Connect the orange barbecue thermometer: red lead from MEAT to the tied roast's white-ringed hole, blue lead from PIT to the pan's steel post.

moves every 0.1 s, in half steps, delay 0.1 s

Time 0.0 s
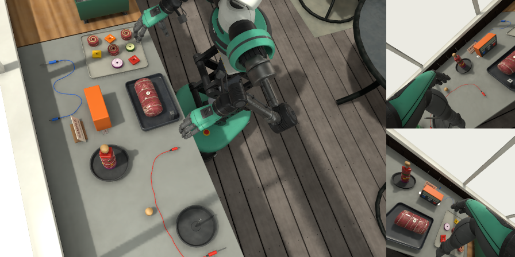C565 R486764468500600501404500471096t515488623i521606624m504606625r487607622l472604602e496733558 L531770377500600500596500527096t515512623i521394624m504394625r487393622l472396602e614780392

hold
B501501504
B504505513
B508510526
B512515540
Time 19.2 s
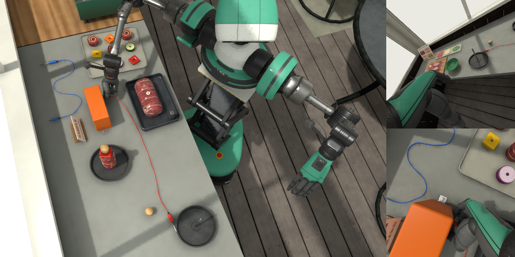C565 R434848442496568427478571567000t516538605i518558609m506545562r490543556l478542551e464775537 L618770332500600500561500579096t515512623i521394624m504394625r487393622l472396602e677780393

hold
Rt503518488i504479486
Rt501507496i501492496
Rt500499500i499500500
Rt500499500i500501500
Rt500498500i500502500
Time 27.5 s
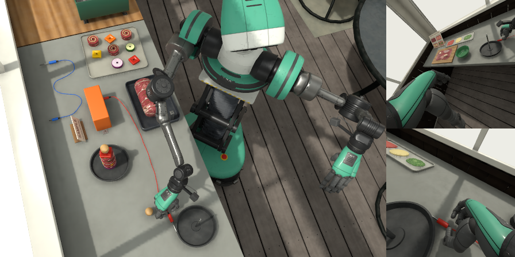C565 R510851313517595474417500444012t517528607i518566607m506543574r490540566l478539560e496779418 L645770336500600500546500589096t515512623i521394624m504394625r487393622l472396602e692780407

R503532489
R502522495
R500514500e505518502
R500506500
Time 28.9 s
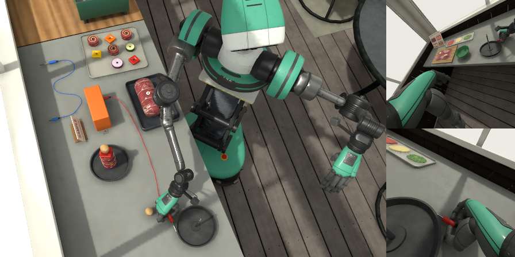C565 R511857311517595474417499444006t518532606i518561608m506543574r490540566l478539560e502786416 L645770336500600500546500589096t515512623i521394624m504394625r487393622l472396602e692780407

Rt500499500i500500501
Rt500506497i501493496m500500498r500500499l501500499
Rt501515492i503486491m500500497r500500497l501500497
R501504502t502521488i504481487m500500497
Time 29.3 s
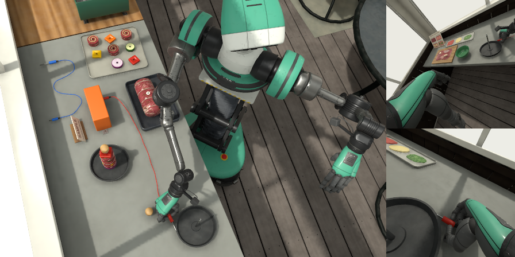C565 R510857311517595474417499444004t518532606i518559607m506543574r490540566l478539560e502786416 L645770336500600500546500589096t515512623i521394624m504394625r487393622l472396602e692780407

R499494503t502519490i504483489m500500497r500500497
R497482506t502520490i504481489m500500497r500500497l501500498
R494466510t502519490m500500497l501501498
R489456518i504480487m500500497r500500497l501501498
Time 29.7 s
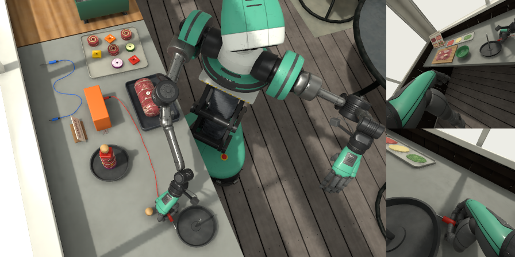C565 R510856311517595474417500445000t518536605i519558607m506543570r490540562l479539556e500785417 L645770336500600500546500589096t515512623i521394624m504394625r487393622l472396602e692780407

R482450529502504495500m500500497r500500497l500500498
R472446541505512488500
R455448555510524481500t502519488i504480486m500500497r500501497l500500498
R444454568512534473500
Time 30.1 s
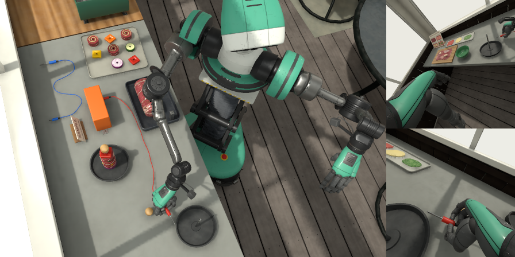C565 R507846317519595474415503448000t518536605i519557608m506543566r491540559l479540554e490778420 L645770336500600500546500589096t515512623i521394624m504394625r487393622l472396602e692780407

R439460583515542466500
R436464594520546461500t503519488m500501498r499501499l500501499
R439464599521550460500
R443462603521550460500
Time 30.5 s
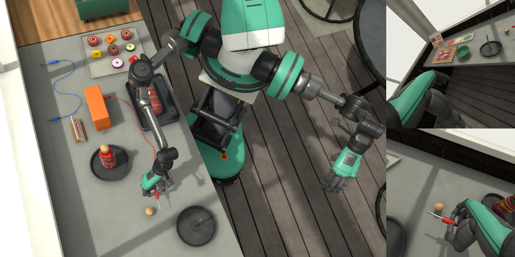C565 R495837333533591476407527475000t517536605i519557608m506544564r491541557l479540552e475773431 L645770336500600500546500589096t515512623i521394624m504394625r487393622l472396602e692780407

R450464606520550461500m500501499r500502499l500501499
R453468609520550461500
R456472610521552460500
R459474610520552459500
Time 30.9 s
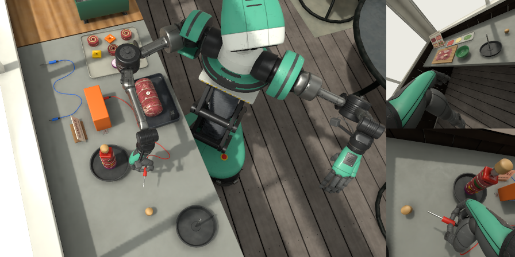C565 R485830355548584473416552514001t518536605i519557608m506545562r490543556l478542551e462771447 L645770336500600500546500589096t515512623i521394624m504394625r487393622l472396602e692780407

R461478611520550459500
R463480610521550460500
R467480608523550459500
R473480607522548458500
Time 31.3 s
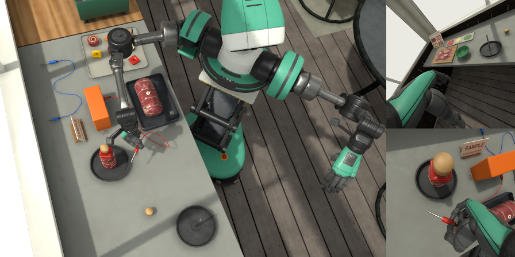C565 R477824377558573463445568549001t518536605i519558608m506545562r490543556l478542551e454772466 L645770336500600500546500589096t515512623i521394624m504394625r487393622l472396602e692780407

R479480606519548457500
R484480603519548457500
R490480600521546456500
R495480597520546454500
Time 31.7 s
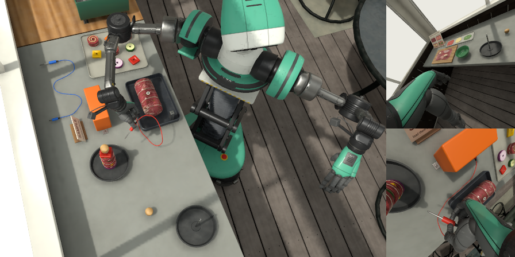C565 R472820398562561451487569571001t518536605i519558608m506545562r490543556l478542551e452773487 L645770336500600500546500589096t515512623i521394624m504394625r487393622l472396602e692780407

R502480593519544453500
R508480592521544452500
R515478588520542450500
R520478585517540449500e539496593
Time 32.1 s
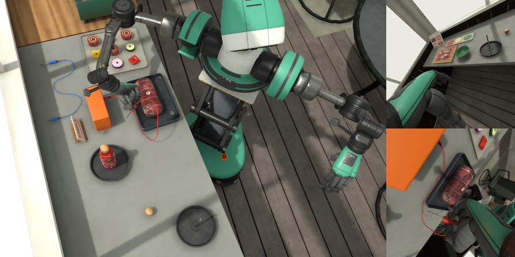C565 R473815417562549438533555577001t518536605i519557608m506545562r490543556l478542551e456773508 L645770336500600500546500589096t515512623i521394624m504394625r487393622l472396602e692780407

R525478582516538447500e547500593
R528478578514538447500
R530480570511534446500
R531488563509528451500
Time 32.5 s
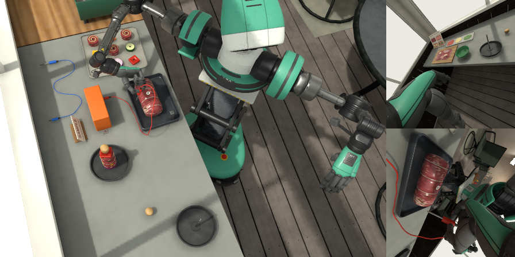C565 R477809434557535426569528566001t518536605i519557608m506545562r490543556l478542551e466772527 L645770336500600500546500589096t515512623i521394624m504394625r487393622l472396602e692780407

R525500548506522462500
R519514533505516472500
R510524517502508483500t503517490i504481487
R504530507t503513493i503485490m500500499r499501499l500501499
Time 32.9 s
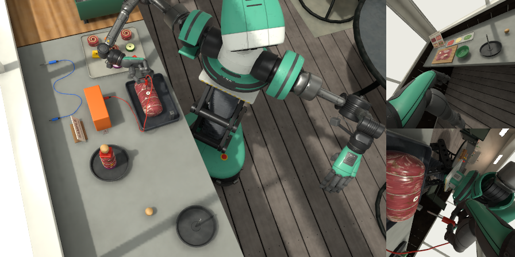C565 R483809444551524418584503553001t518536605i519557608m506545562r490543556l478542551e475770538 L645770336500600500546500589096t515512623i521394624m504394625r487393622l472396602e692780407

R501526502t502508496i502489493
R500516500t502507497i502490494
R500508500
R500502500i502491494m500500501l500499500
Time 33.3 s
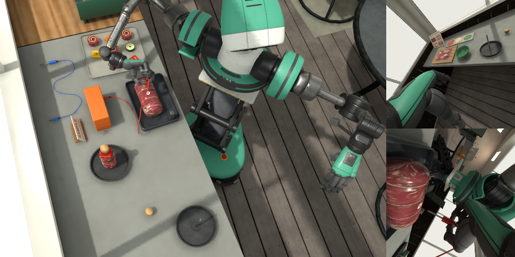C565 R483814445551522417585500553002t519535606i518557608m506545562r489544555l478543550e475770538 L645770336500600500546500589096t515512623i521394624m504394625r487393622l472396602e692780407

hold
hold
hold
hold
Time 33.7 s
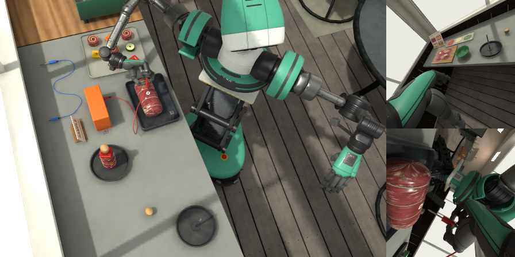C565 R483814445551522417585500553002t519534606i519557607m506545562r489544555l477542550e474770538 L645770336500600500546500589096t515512623i521394624m504394625r487393622l472396602e692780407

R500502500502500503500
R502506499502500508500e506508506
R504510500502500512500e506502506
R504512500504500516500e509500509
R503516501505500513500e505496504
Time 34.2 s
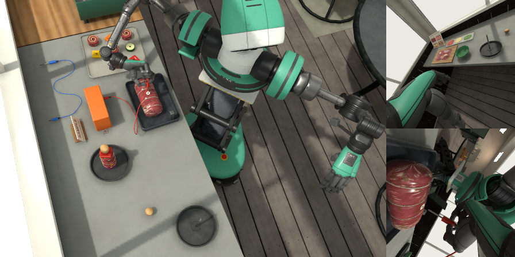C565 R484815445550526417585504553002t519534606i519557607m506545562r489544555l477542550e475771538 L645770336500600500546500589096t515512623i521394624m504394625r487393622l472396602e692780407

R503518501505500509500
R500516500
R498520501
R500514500
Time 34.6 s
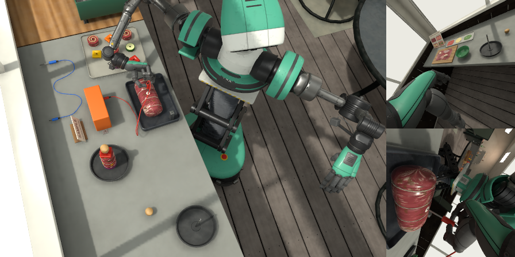C565 R484819445548532418584509553002t519534606i519557607m506545562r489544555l477542550e476770539 L645770336500600500546500589096t515512623i521394624m504394625r487393622l472396602e691780407

R500508500
hold
hold
R500500500
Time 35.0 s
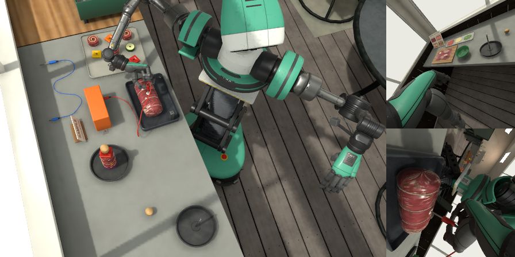C565 R484821445548532418584508553002t519534606i519557607m506545562r489544555l477542550e475770538 L645770336500600500546500589096t515512623i521394624m504394625r487393622l472396602e691780407

Rt500509496i502491495r500500501l501500501
hold
hold
R500504500t500510495i501489494
R500510500t501512494i502488492
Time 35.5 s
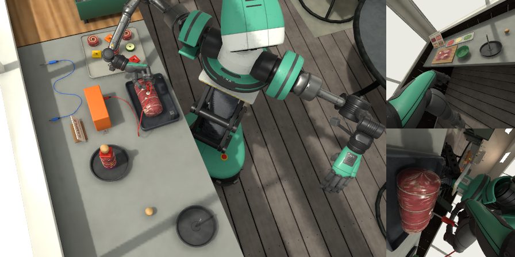C565 R484822445548532418584508553002t519534606i520557608m506545562r489544556l478542551e475770538 L645770336500600500546500589096t515512623i521394624m504394625r487393622l472396602e691780407

R500518500i502488493
R500524500503502501500t501511495i502489494
R499526498506502499500
R499526498511502499500t502513493i503487492
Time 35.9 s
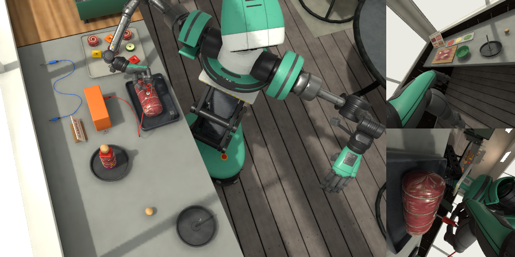C565 R484825445548532418585508552002t518534606i518557607m506545562r489544556l478542551e474770537 L645770336500600500546500589096t515512623i521394624m504394625r487393622l472396602e691780407

R497526499512504498500t503516492i504485490
R497530499512504498500t504518490i504482488
R499532498511504499500t504520488i504480486
R499528498511504499500t504522486i505479484
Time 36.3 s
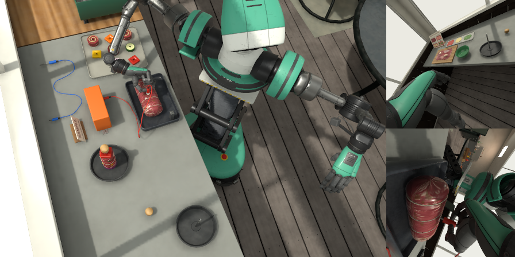C565 R484830445547538420586502551001t516535605i519557607m506545562r489544556l478542551e472770535 L646770336500600500546500589096t515512623i521394624m504394625r487393622l472396602e691780407

R498524501t505523485i506477483
R497518499506502499500i505477483
hold
hold
